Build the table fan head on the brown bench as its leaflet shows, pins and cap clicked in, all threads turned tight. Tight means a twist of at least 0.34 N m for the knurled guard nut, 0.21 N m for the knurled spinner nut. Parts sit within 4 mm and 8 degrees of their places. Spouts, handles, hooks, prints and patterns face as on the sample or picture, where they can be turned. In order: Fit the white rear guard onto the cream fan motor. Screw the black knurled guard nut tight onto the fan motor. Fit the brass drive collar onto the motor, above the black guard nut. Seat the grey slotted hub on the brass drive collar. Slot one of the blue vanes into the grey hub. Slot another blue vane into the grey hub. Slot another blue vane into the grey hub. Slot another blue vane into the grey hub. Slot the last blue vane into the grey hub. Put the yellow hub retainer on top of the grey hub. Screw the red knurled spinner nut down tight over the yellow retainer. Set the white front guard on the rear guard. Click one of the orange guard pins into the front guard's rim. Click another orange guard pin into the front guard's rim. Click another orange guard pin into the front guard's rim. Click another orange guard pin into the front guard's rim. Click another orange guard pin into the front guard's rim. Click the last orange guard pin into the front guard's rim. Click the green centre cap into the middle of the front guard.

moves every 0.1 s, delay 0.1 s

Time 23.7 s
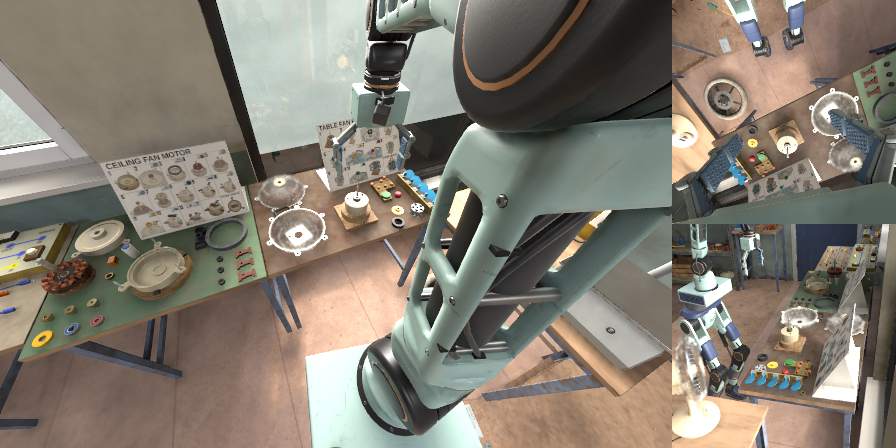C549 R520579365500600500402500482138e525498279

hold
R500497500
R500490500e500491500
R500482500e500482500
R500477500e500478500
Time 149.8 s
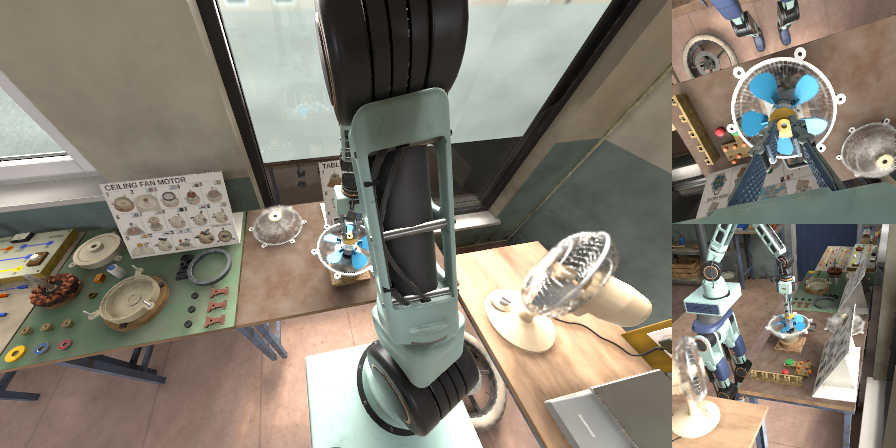C549 R511641366499600500402499482021e509509305

R500506500
R500505500
R500503500
hold
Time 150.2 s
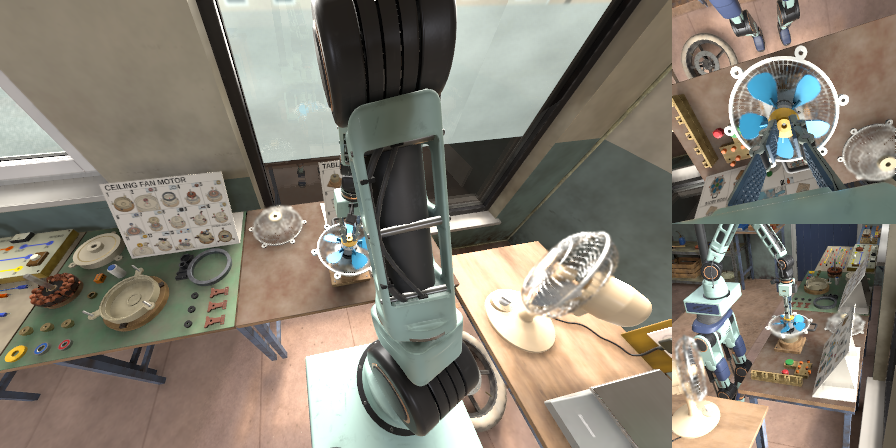C549 R511644366499600500402499482021e508510307

hold
R500505500
R500510500
R500511500
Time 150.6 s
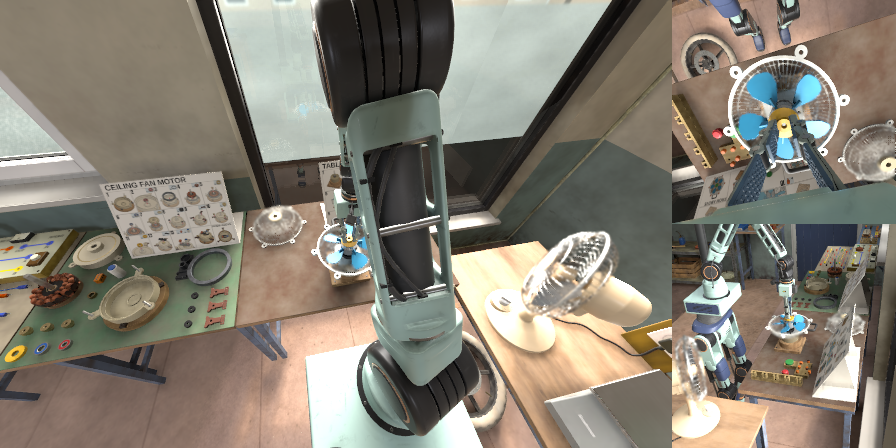C549 R510645366499600500402499482021e508510307

R500508500e495504504
R500505500
R500503500
hold
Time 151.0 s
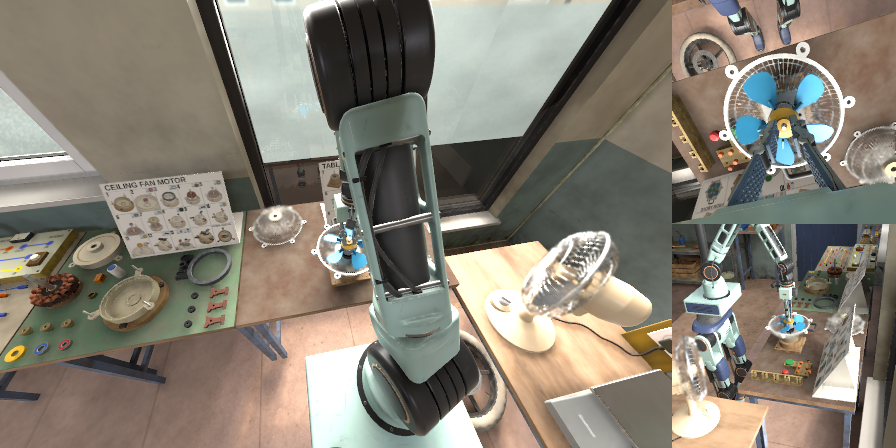C549 R511649366499600500402499482021e506512310

R500502500
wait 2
R500501500
R500500500500500500513
hold
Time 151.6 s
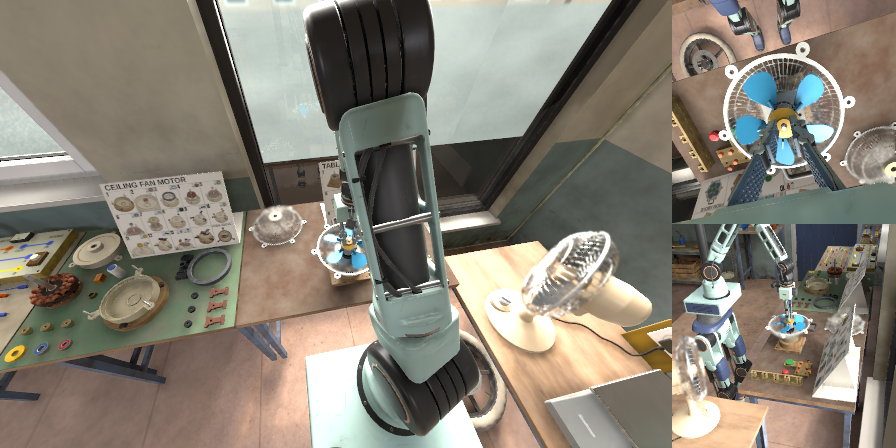C549 R510649366499600500402499482021e506512310

hold
hold
R500498500
R501490500500499500500
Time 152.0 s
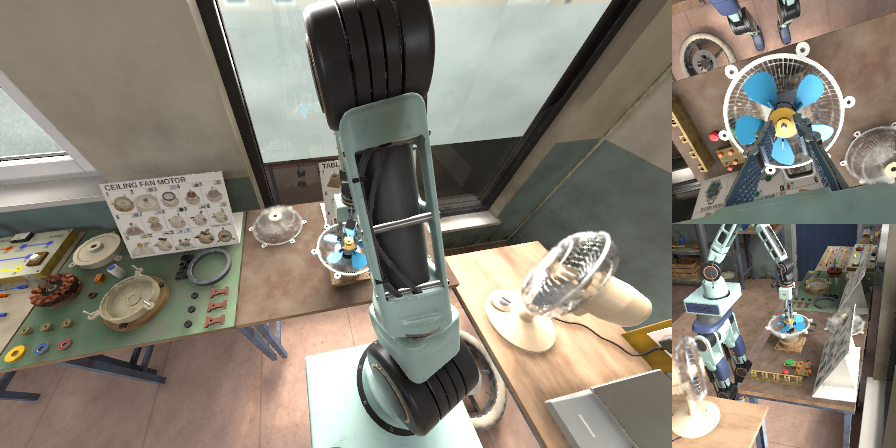C549 R511649366499600500402499482034e506512309

R504481502500498500510
R515475506500494500500
R527475510500488500500
R539487514500483500500
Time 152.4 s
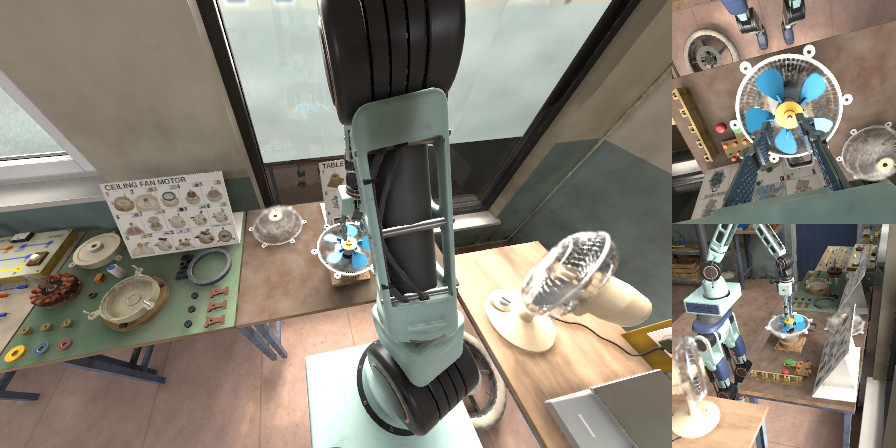C549 R515640368499600500403499475044e509509306

R546502517500479500500
R550514519500477499500
R551519519500477499500
R550521518500477500500
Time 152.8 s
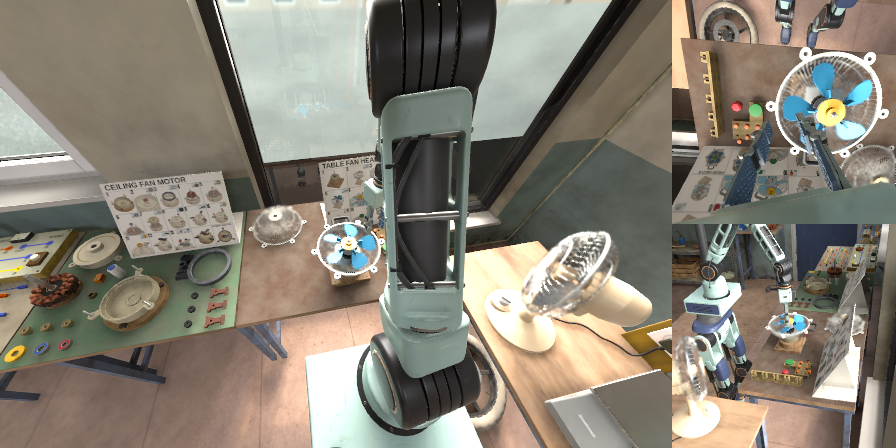C549 R535642375500600500416500446044e518511312

R550523518500477500500
R549527518501478500500
R545532516501480499500e528525528
R537538513501483499500e524528527
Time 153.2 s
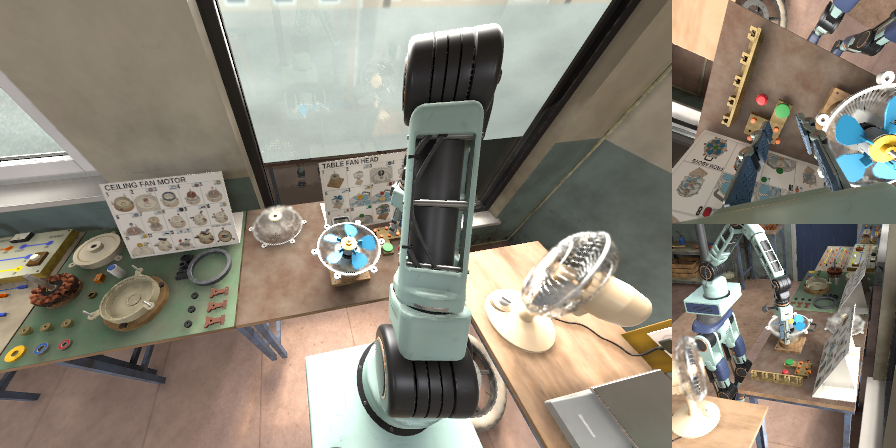C549 R557653383499600499438499421044e531520325

R528542511501486500500
R519541507501491500500
R511537504501495499500
R504527502
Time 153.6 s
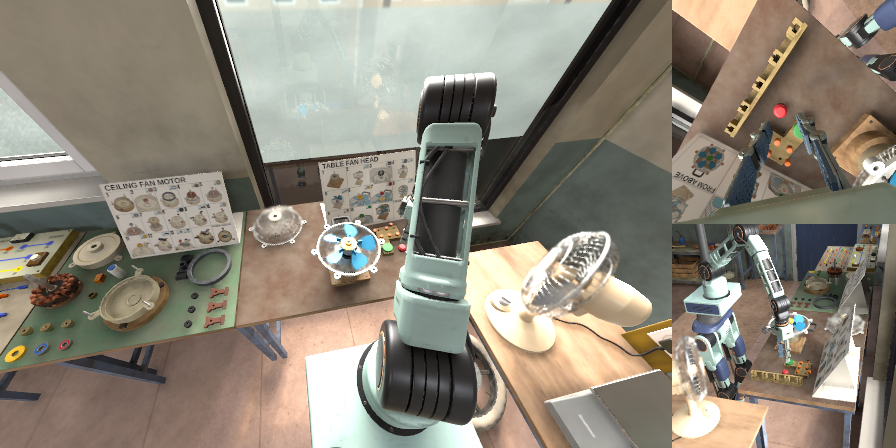C549 R568670387499600499453499412044e542533336

R501517501
R500510500
R500507500
hold
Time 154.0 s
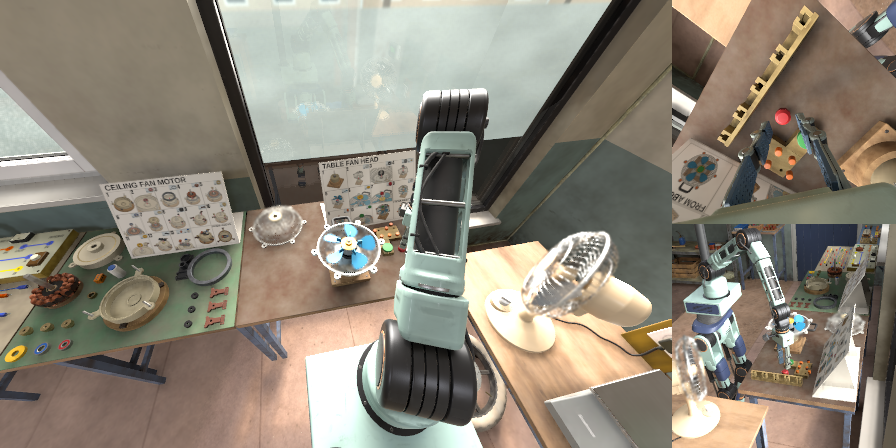C549 R568678388500600500454500411044e544539339

hold
hold
hold
hold
R501510500
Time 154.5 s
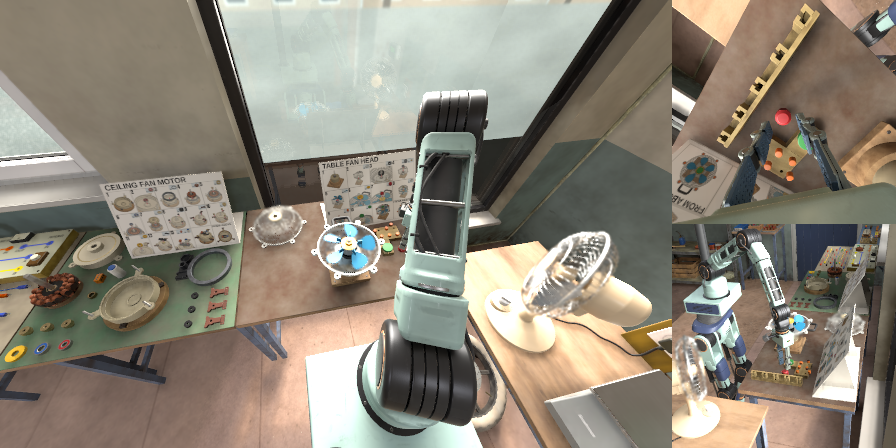C549 R569678388500600500454500411044e544539340

R501519501
R501521501
R500517500
R500512499
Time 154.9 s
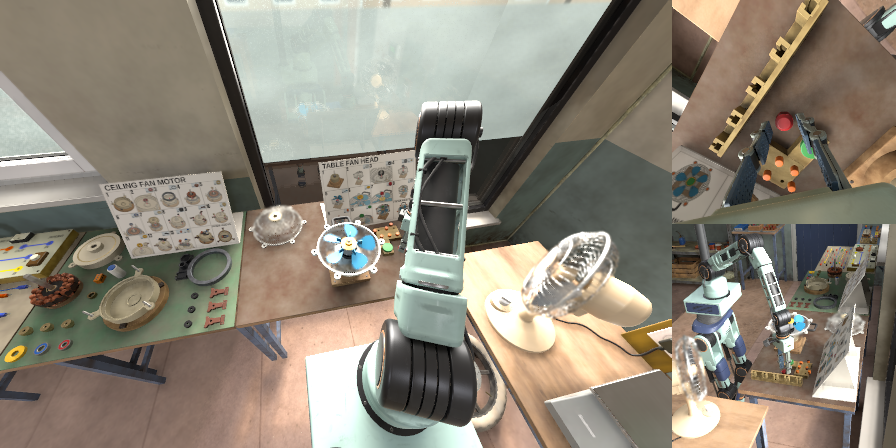C549 R569685388500600500454500411044e546543342

R500507500
R500504500500499500500
hold
hold
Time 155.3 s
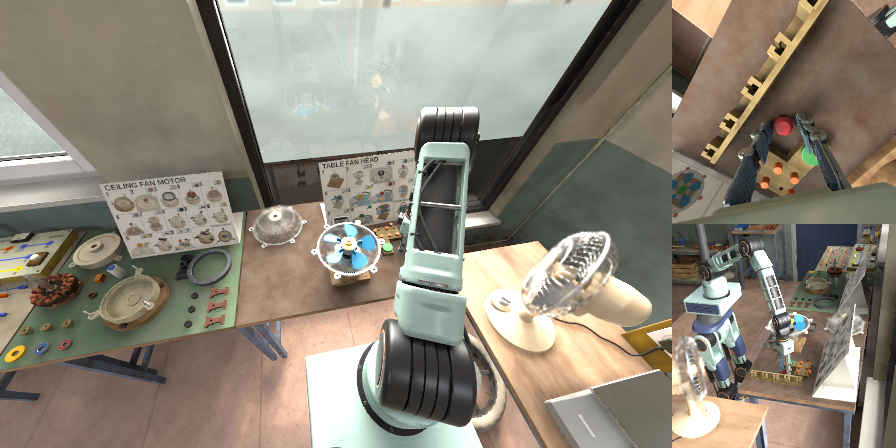C549 R569688388500600500455500411044e547546344

R500500500500500500460
R500500500500500500460
R500500500500500500460
R500500500500500500462
hold
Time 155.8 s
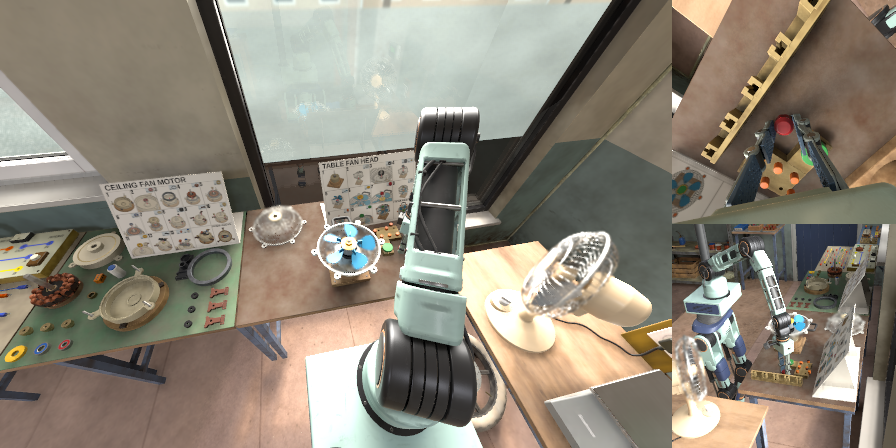C549 R569688388500600500455500411031e547546344

hold
hold
hold
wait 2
R500488500
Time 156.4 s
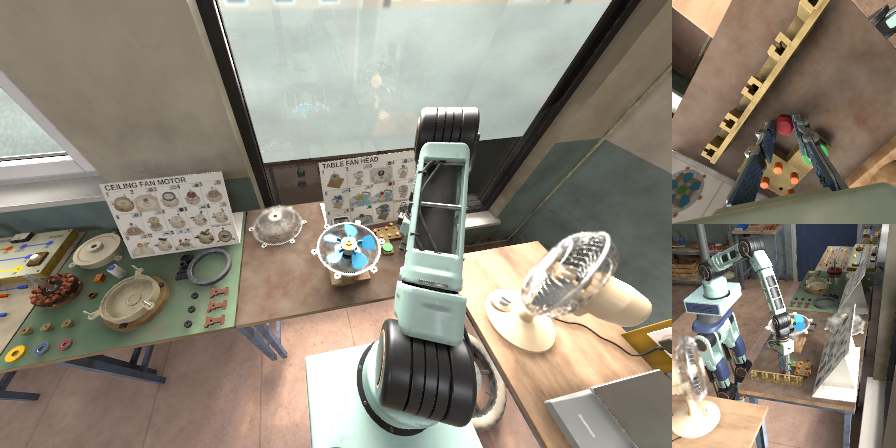C549 R569688388500600500455500411030e547546344

R500474500
R499458500e490472485
R497448499500498500500e488466480
R490442497499490500500e487462474
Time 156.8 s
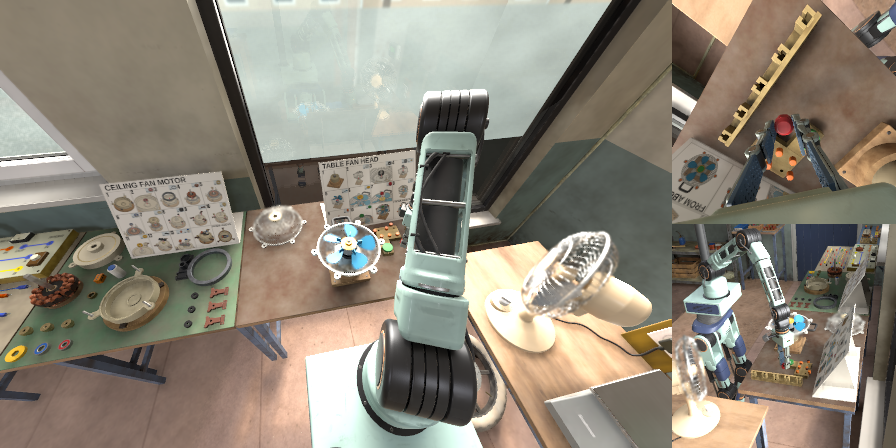C549 R569675388500600501455501411030e544539339

R482443492499480500500e488462470
R471451489499468500500e488465468
R461461486499458501500e489470469
R455473484499452500500
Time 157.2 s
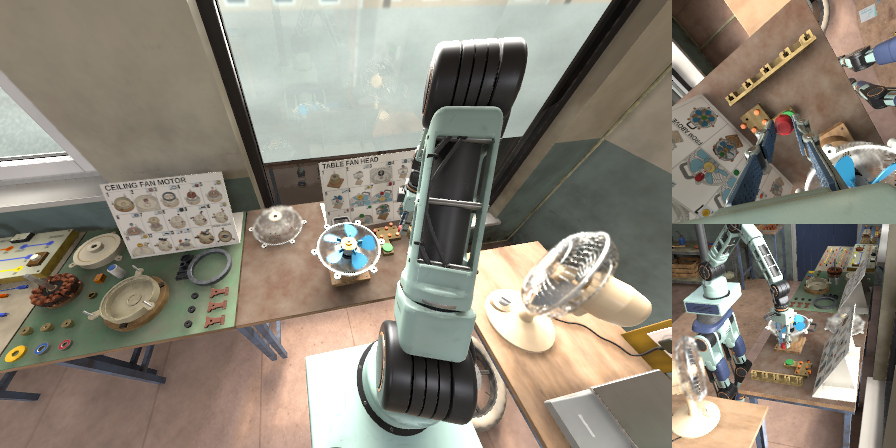C549 R559652384501600501491501400030e539522327

R453482483499449500500
R453488483499449501500
R453490483499448501500
R452491483499448501500
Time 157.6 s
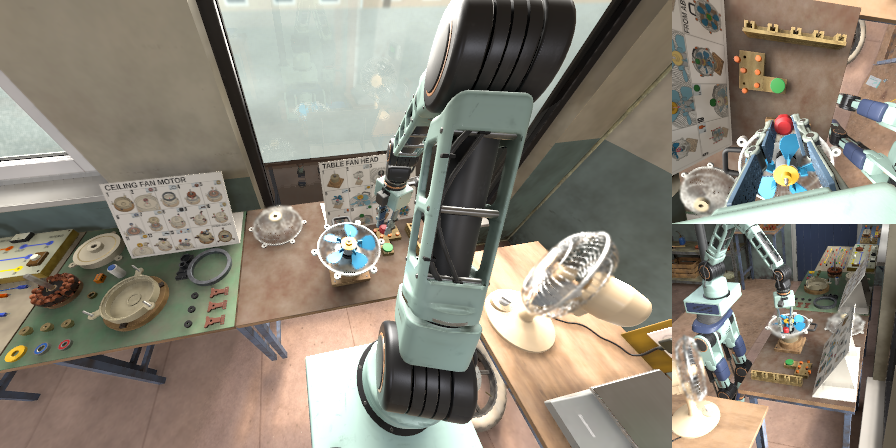C549 R539644376500600501563500422030e535513315

R452492483499449500500
R455493484499451500500
R459495486500456501500
R470498489499467501500
